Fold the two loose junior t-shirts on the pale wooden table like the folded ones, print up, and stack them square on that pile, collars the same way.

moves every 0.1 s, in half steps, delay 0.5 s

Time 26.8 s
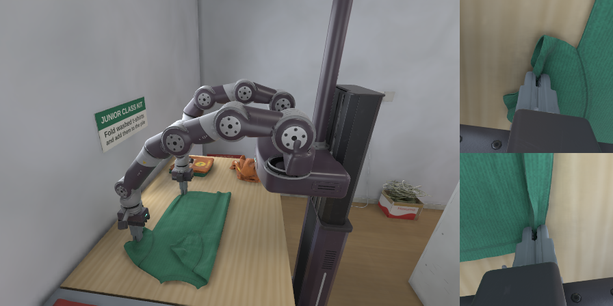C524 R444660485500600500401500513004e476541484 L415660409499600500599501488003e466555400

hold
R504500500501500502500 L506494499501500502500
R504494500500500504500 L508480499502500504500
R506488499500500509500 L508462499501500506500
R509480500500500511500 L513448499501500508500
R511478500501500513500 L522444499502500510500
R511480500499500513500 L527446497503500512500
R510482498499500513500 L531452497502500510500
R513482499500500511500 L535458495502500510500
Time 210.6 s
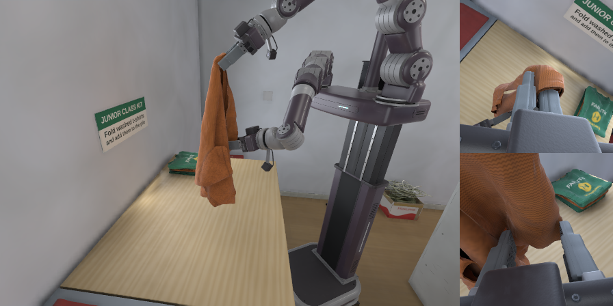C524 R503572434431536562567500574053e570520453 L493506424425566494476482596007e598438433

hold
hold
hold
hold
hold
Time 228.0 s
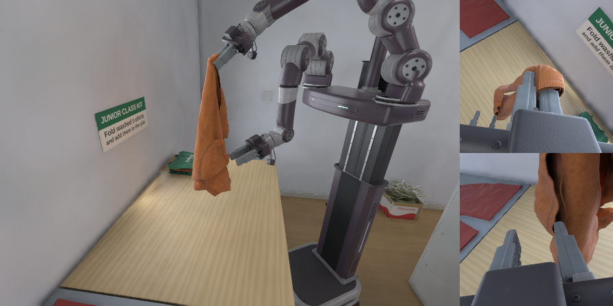C524 R504588433415532458456500590042e559502464 L487507441432566468445483582007e590445447

R480500496
R478502490
R479504488
R481506487
R483504488
R488504488
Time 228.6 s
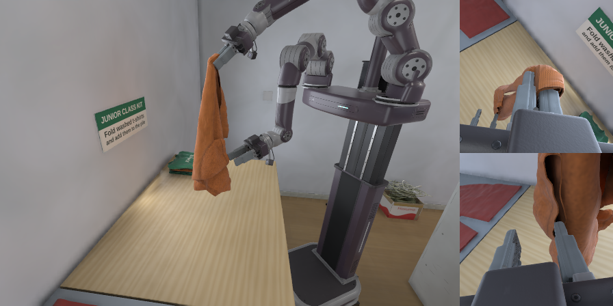C524 R502588433415532458456500590042e558502465 L487507441432566468445483582007e590445447

R493504490
hold
hold
hold
hold
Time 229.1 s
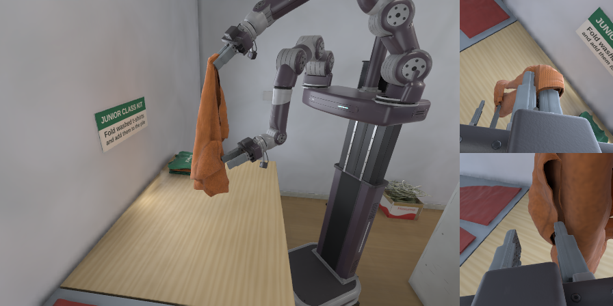C524 R496590430415532458456500590042e556505466 L487507441432566468445483582007e590445447

hold
hold
hold
hold
hold
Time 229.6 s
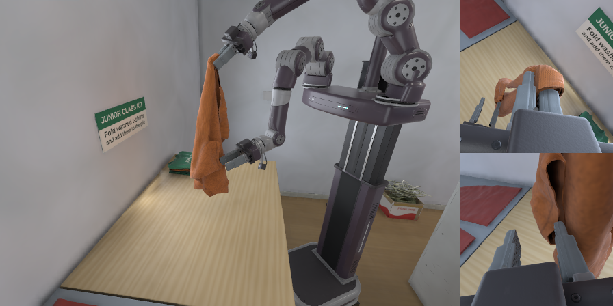C524 R495590428415532458456500590042e555506466 L487507441432566468445483582007e590445447

hold
hold
hold
hold
hold
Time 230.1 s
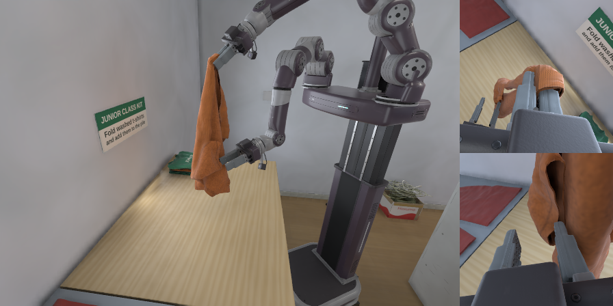C524 R495590428415532458456500590042e555506466 L487507441432566468445483582007e590445447

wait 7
R501498506501502502500
R499498513
R496504520
R493510523
R494512516
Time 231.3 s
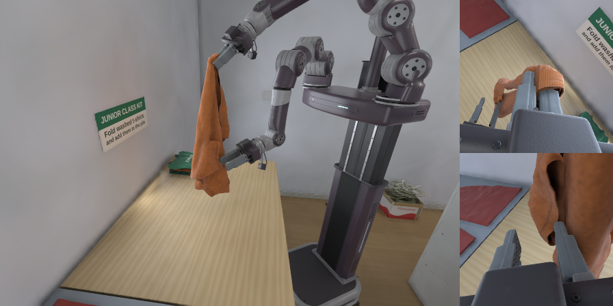C524 R495590428415532458456500590042e555506466 L487507441432566468445483582007e590445447

R496512506
hold
hold
hold
hold
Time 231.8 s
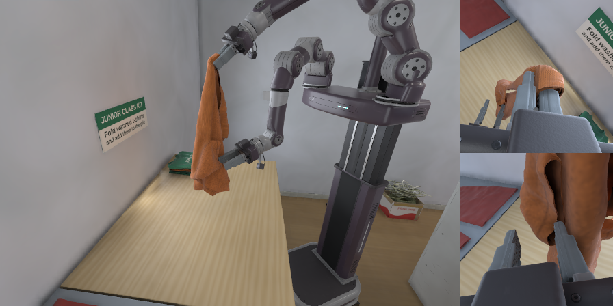C524 R493592432414531459457499590042e554507467 L487507441432566468445483582007e590445447

hold
hold
hold
hold
hold
hold
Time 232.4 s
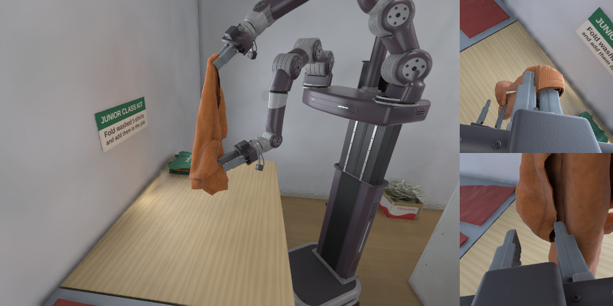C524 R493593433414531459457499590042e553509468 L487507441432566468445483582007e590445447

hold
hold
hold
hold
hold
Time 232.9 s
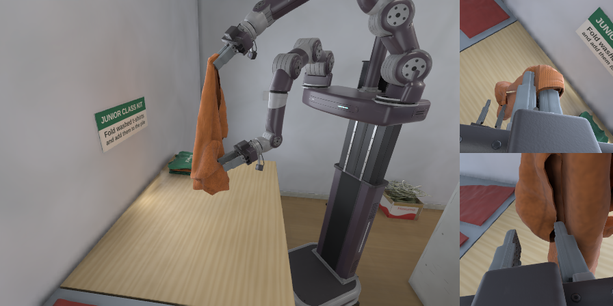C524 R492593433414531459457500590042e553509468 L487507441432566468445483582007e590445447

hold
hold
hold
hold
hold
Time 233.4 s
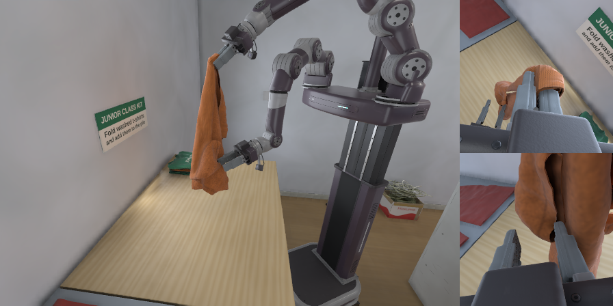C524 R493593433414531459457500590042e553509468 L487507441432566468445483582007e590445447

hold
hold
hold
hold
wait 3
R507498501497500503500 L503492501
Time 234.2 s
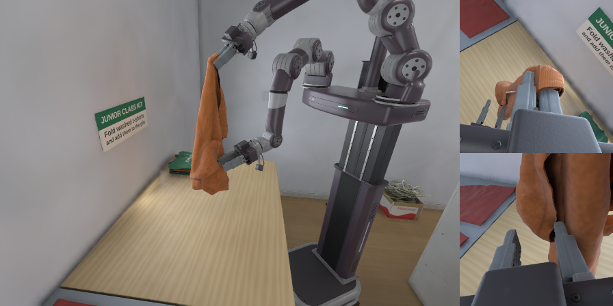C524 R493593433414531459457500590042e553509468 L487507441432566468445483582007e590445447

R512498501495500509500 L503486503
R516500502493502514500 L504478505
R519498503491502519500 L502474505
R517498503489502520500 L502472505
R516498502489502520503 L502472505
R514498498492502521503 L502470505
R513498494492502521500 L502468505
R511498491489502520500 L502470505
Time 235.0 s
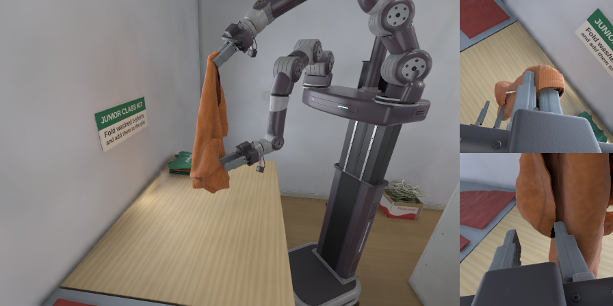C524 R494594433412525459457500591042e555512467 L487504442432566468445483582007e591444447

R510498489489502520500 L504472505
R501498487493500519500 L504478505
R491496484494500516500 L502482504
R478494486494500511500 L501488502
R474494490497500508500 L503492501
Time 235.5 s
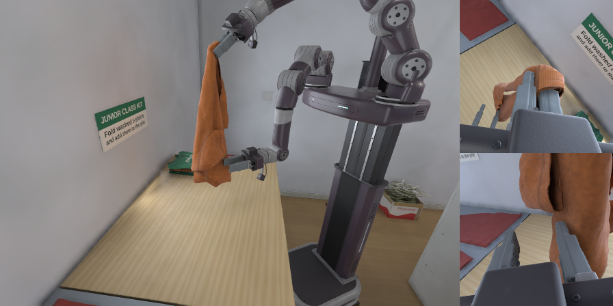C524 R498594432409505459459500591045e559524466 L487497443432566468445483582007e592442447

R477494493498500505500
R484494494
hold
hold
hold
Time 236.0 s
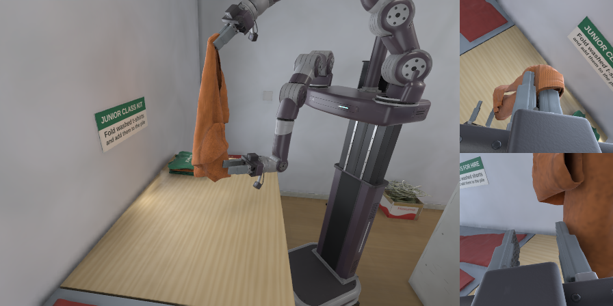C524 R496593429409488461460500592045e561535467 L488492444432566468445483582007e593442447

hold
hold
hold
hold
hold
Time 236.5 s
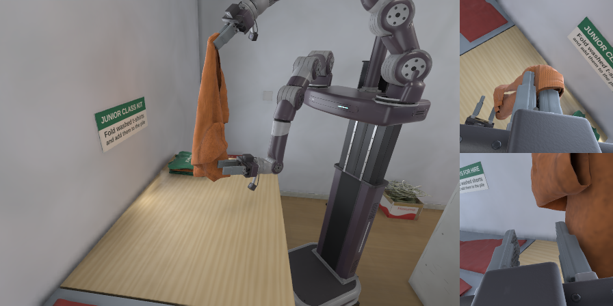C524 R492592427409485461460500592045e560537469 L488492444432566468445483582007e593442447

hold
R496498500499500503500
R489496496498498505500
R484496494497498508500
R479494492495500509500
R480490489494500511500
R485486487495498513500
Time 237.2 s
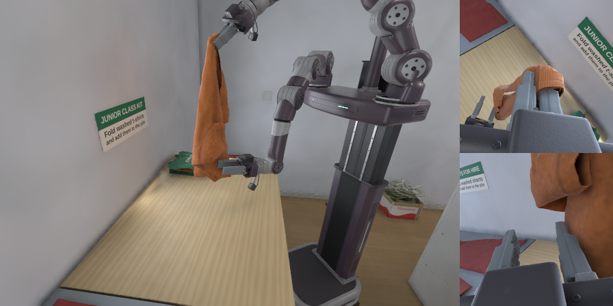C524 R492592427409485461460500592045e560537469 L488492444432566468445483582007e593442447

R492478488497498512500
R498472490497500508500
R501472488498500505500
R505474487499498503500
R511476486500494500500
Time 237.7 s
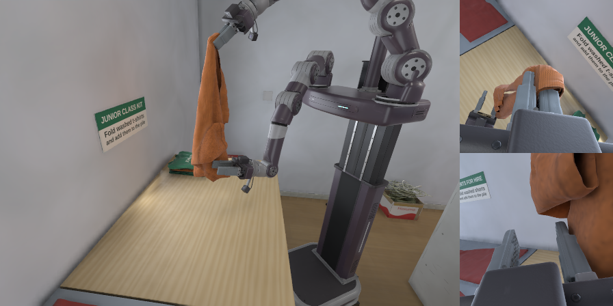C524 R487591425411477461460501592045e560544472 L488492444432566468445483582007e593442447

R518480485501492497497
R517484490501494497500
R513488494
R507494497
R504496500500500500500
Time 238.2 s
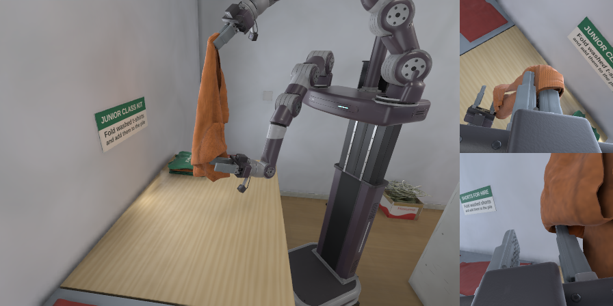C524 R486585422413470461459500591045e560544472 L488492444432566468445483582007e593442447

hold
hold
hold
hold
hold
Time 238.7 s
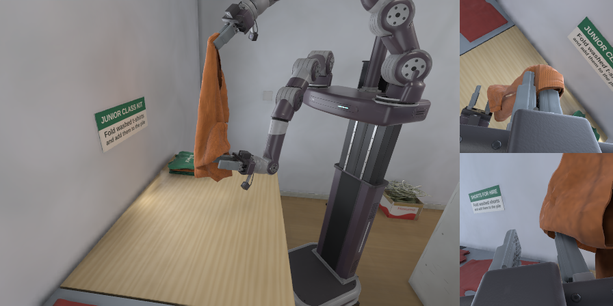C524 R489582419414472457455500589042e559538469 L488492444432566468445483582007e593442447

hold
hold
R499494503500500500493
R495490504501500497485
R494488507
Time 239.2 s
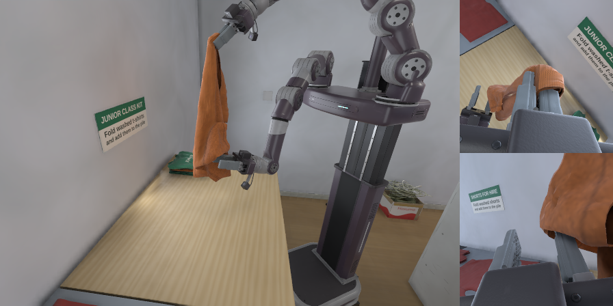C524 R489582419414472457455500589042e559538469 L488492444432566468445483582007e593442447

R494488507500500500492
R494490507
R495492509500500500493
R497494508
R499496507
hold
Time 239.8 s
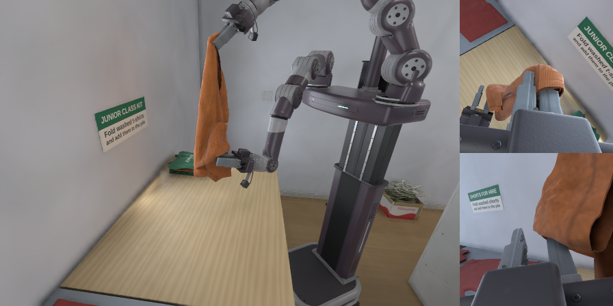C524 R488581420414473457455500589027e558535469 L488492444432566468445483582007e593442447

R502498504
R501498502498500501494
R503498501500500500494
hold
hold
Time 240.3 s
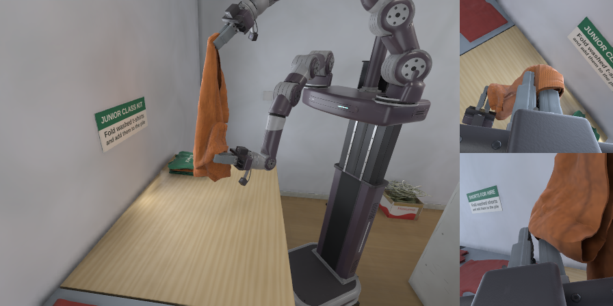C524 R486579422414473457455500589012e557534470 L488492444432566468445483582007e593442447

hold
hold
hold
hold
hold
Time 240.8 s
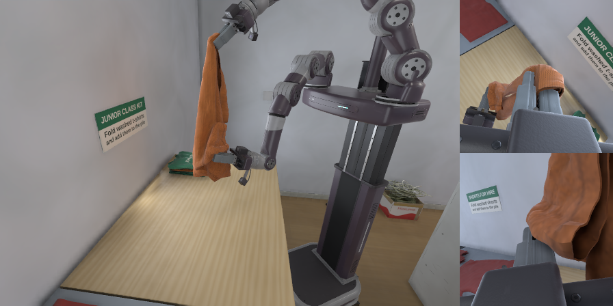C524 R486579422414473457455500589003e556534470 L488492444432566468445483582007e593442447

hold
hold
hold
hold
hold
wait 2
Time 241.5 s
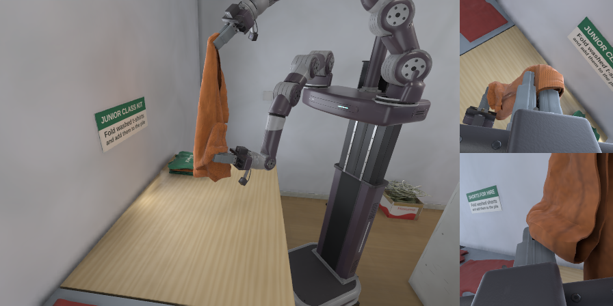C524 R486579422414473457455500589003e556534470 L488492444432566468445483582007e593442447

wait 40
R513498509501500502500 L501498497503498501500
R527498516505500502500 L499500494504498500500
R540496526509498500500 L498502490506498499500
R550494532509498500500 L498504486507496501500
R552494538512498501500e501470493 L501506482508496503500
R551494541512500501500e500472491 L502508479510496502500
R548494542512500501500 L503508477511496500500
R547492545513498501500 L504510474511494500500
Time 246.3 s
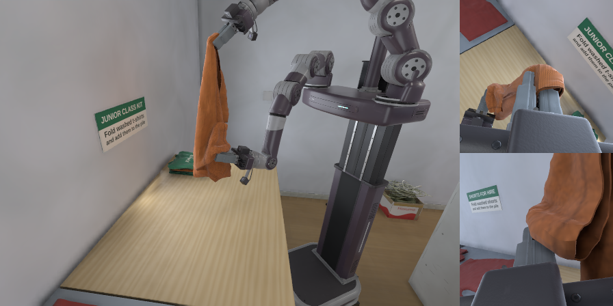C524 R489580423414474456455498589003e557532469 L487492443432566469444481581007e593442447

R540492550516498502500 L505510472512494501500
R534490551518498501500 L506510469514494502500
R527490551521498502500 L509512467516492502500
R523488551523496503500 L512514464518492501500
R519486551525496502500 L516514462521492502500
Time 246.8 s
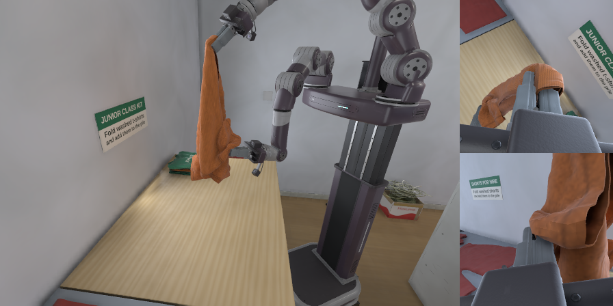C524 R501579433415479453454489588003e557524468 L486494438433569472442475577007e592442444

R516484550525498502500e478466538 L518514461521490502500
R513482549525498502500e481462546 L520514462518490501500
R511480550527496501500e481460550 L522514462518492501500
R508480547527496501500e480456553 L523514463521492502500
R503480545526496499500e482454552 L523516468521490502500
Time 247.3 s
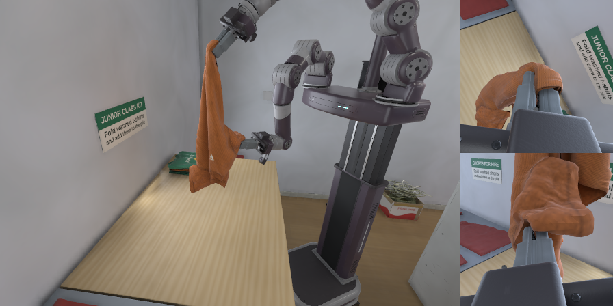C524 R510577447416488447452473583003e554517472 L488498429434572477437464569007e593441439

R497476541524496500500e480450553 L524518470520490500500
R492472541525496502500 L527518472520490500500
R487472539527496501500 L529518476521490502500
R482468539527498501500 L531518475521490502500
R481466535524498500500 L533518476520492500500
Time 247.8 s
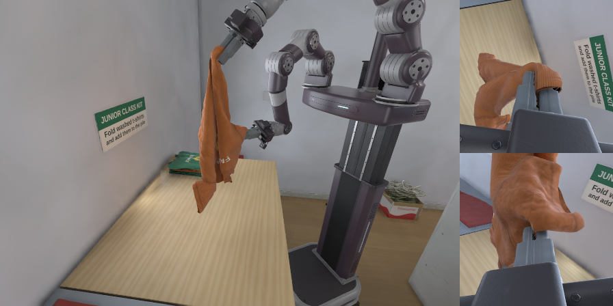C524 R513573460417501444450453572003e549506484 L492503418435574486433452556007e596440433

R479464531524496500500 L534518478518492501500
R479462527527496501500 L532520479518490501500
R479460522527496501500 L529520481521490502500
R481460515526496499500 L529522481521490502500
R482458513526498499500 L528522479521490502500
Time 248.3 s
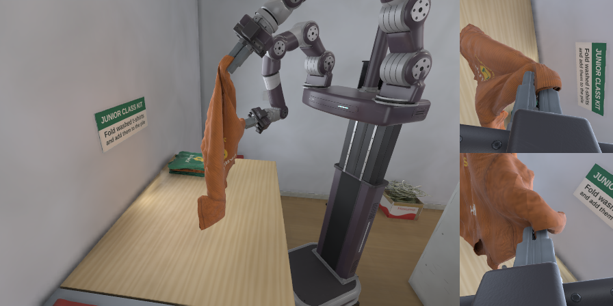C524 R509566471419515443448437557003e543491498 L498508411435576495429442540007e599439428

R481456511525498502500 L526522480520492500500
R478454510525496502500 L524522480520492500500
R478450510526496499500 L522522481521490502500
R479448507526498499500 L521522484521490502500e495504478
R481448506527498501500 L522522486520492500500
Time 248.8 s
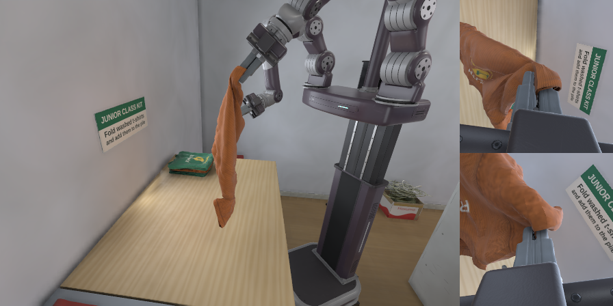C524 R503556478421529446446425538003e545471508 L506514405434575503427436523007e601438423

R480446505527496501500 L522522486520492500500
R480444500527496501500 L523522487521490502500
R483442497526498499500 L525522491519490503500
R483440492526498499500 L523520492518492501500
R484440490524496500500 L521518493518492501500
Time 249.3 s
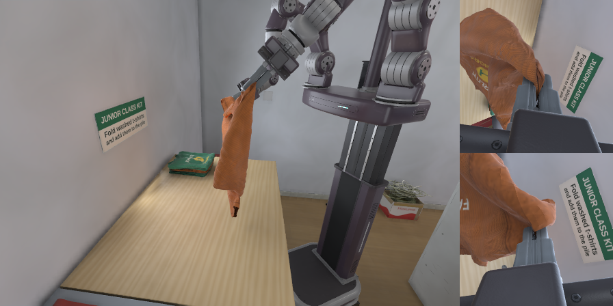C524 R498544480422541452446418518003e556453512 L511521400433573512426432504007e602440418

R485440487525496502500 L520520495518492501500
R487444486522498501500 L518518496518492501500
R491452484518498501500 L516512497513494501500
R495466489513498501500 L511508500509496500500
R498482496 L507502501
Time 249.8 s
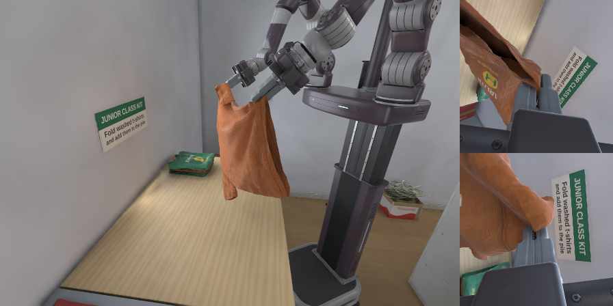C524 R492529480423551461446416496003e569440513 L517527397431570519427433486007e601442413

hold
L502498504500500500500
L501498502
hold
hold
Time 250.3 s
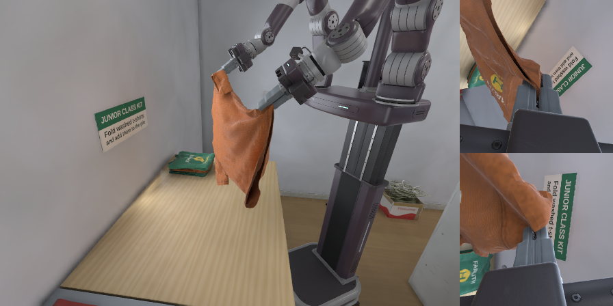C524 R489516476424557469446418479003e578434513 L520531395430567525429435472007e601445409

hold
hold
hold
hold
hold
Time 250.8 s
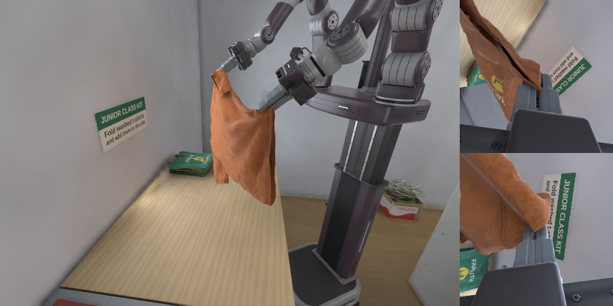C524 R489515475424557469447418479003e578434513 L520531395430567525429436472007e601445409

hold
hold
hold
hold
hold
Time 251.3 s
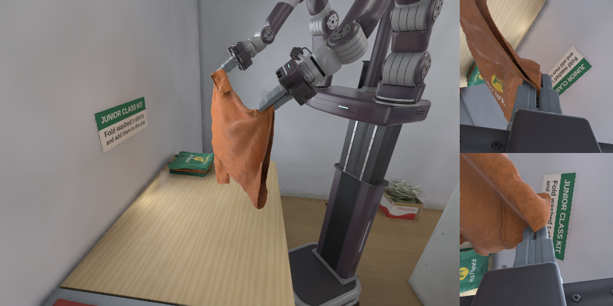C524 R489515475424557469447418479003e578434513 L520531395430567525429436472007e601445409

hold
hold
hold
hold
hold
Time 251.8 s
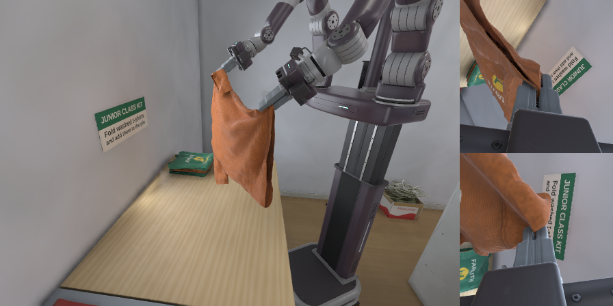C524 R489515475424557469447418479003e578434513 L520531395430567525429436472007e601445409

hold
hold
hold
hold
hold
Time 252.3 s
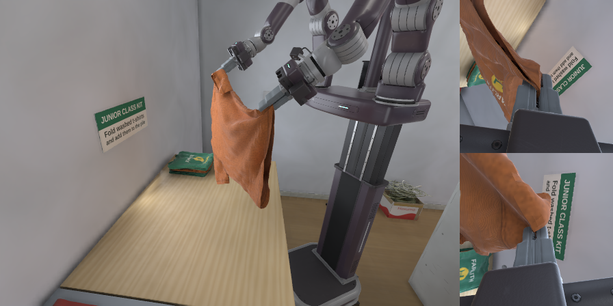C524 R489515475424557469447418479003e578434513 L520531395430567525429436472007e601445409

hold
R496500495 L498504496
R489504490 L491512491
R482510484 L483520481501500502500
R477514478 L478526475
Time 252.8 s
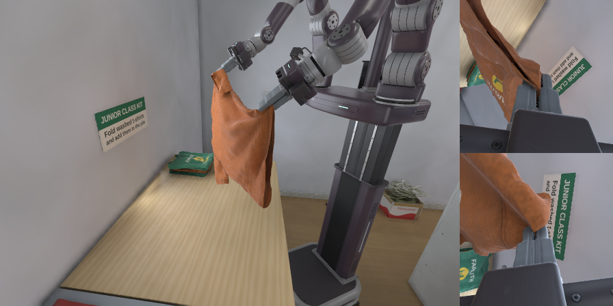C524 R489515475424557469447418479003e578434513 L520531395430567525429436472007e601445409

R474514477500498500500 L477528473
R474512477 L477528473
R477512478 L477526473
R477512478499500498500 L478526475499500503500
R475512478499498498500 L478526475
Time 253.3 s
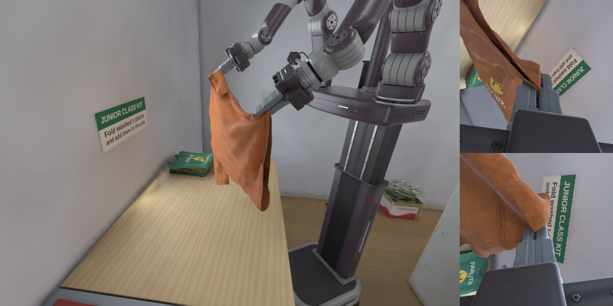C524 R486517473424558469446418479003e575436512 L518535392429566526429435472007e599448407

R475512478 L477526473499498503500
R474514477 L475526474
R475514478 L476526476
R481510482 L482520480498500501500
R488506488498498501500 L490514487
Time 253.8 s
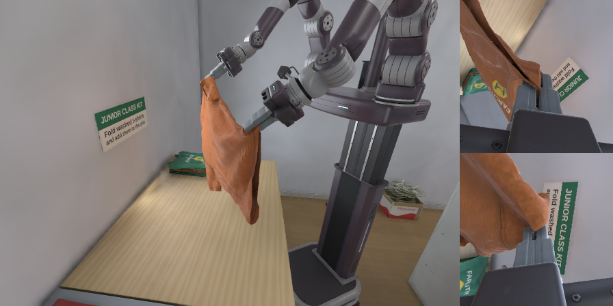C524 R478521466425559469446419478003e568440507 L510543385429566526429435472007e592456400

R496500495 L498506495
hold
hold
hold
hold
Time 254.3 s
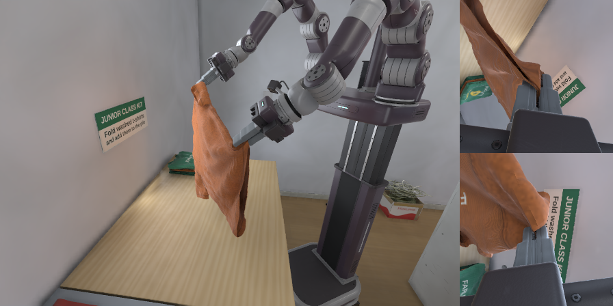C524 R471525459426559468446419478003e561445503 L504550378429565526430434472007e587466395

hold
L499498503
hold
hold
hold
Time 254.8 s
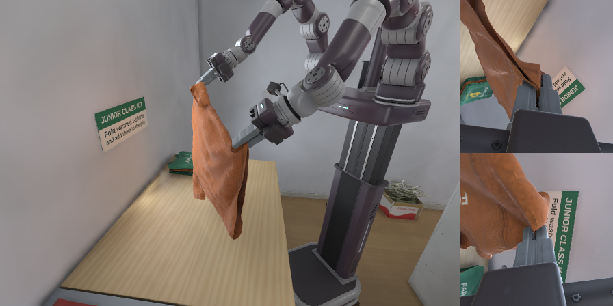C524 R471525459426558467446419478003e560446502 L504550377428565525430434472007e586467394

hold
hold
hold
hold
hold
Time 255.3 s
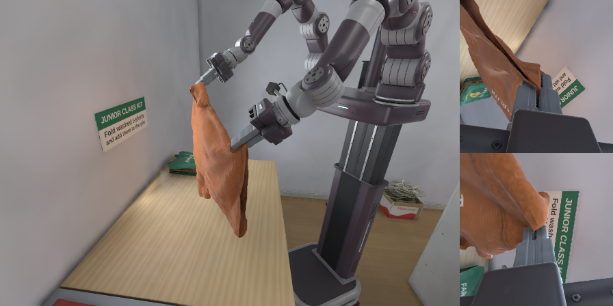C524 R470525459426558467446419478003e560446502 L503550377429565525430434472007e586467395

hold
hold
hold
hold
hold
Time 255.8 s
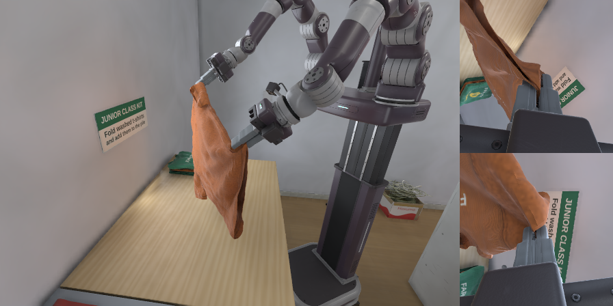C524 R470525459426558467446419478003e560446502 L503550377429565525430434472007e586467395

hold
hold
hold
hold
B501500499
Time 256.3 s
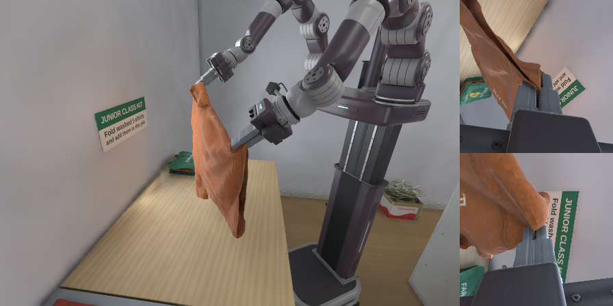C524 R470525459426558467446419478003e560446502 L503550377428565525430434472007e586467395

B505503495
B513509487
B523515478
B532519470
B540523463
B546527457
B551530451
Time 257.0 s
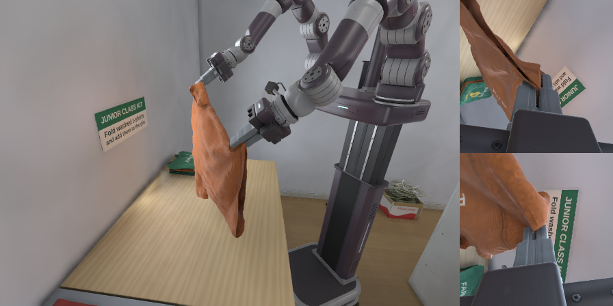C524 R470525460425558468446419479003e560446502 L502550378429565526430434473007e585467394

B555533447
B558534444
B560534443
B559533445
B557532447
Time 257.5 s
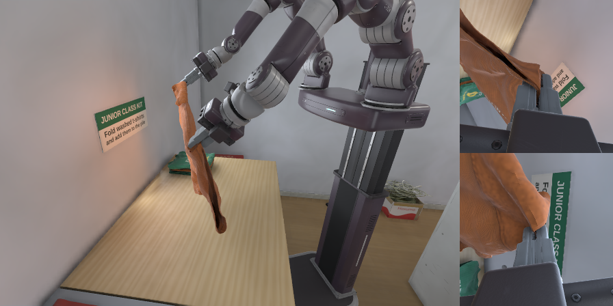C524 R452525463422558478443419486003e549446494 L473550378433565535427434482007e561468384

B553531449
B547528454
B541524461
B533520469
B525515476
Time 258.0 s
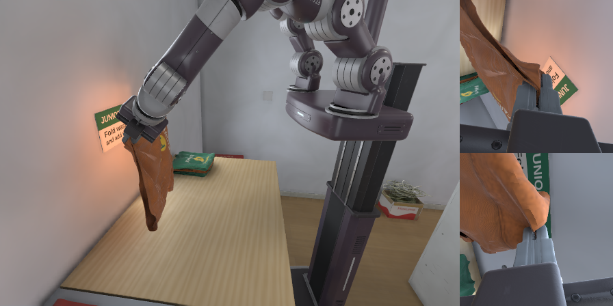C524 R428525474419558495442419498003e529446485 L430550386441565548425434497007e519468375

B516510484
B507504493
hold
hold
hold
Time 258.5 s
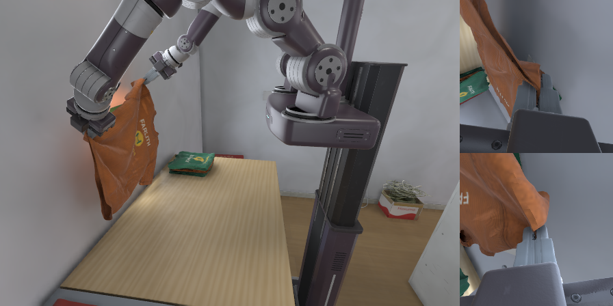C524 R411525485419558507442419507003e513446481 L401550398449565556425434509007e485467373

hold
hold
hold
hold
hold
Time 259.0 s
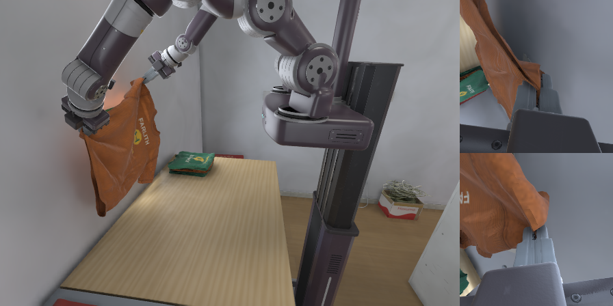C524 R411525487419558508442419508003e510446480 L399550400450565557426434510007e479467374

hold
hold
hold
hold
hold
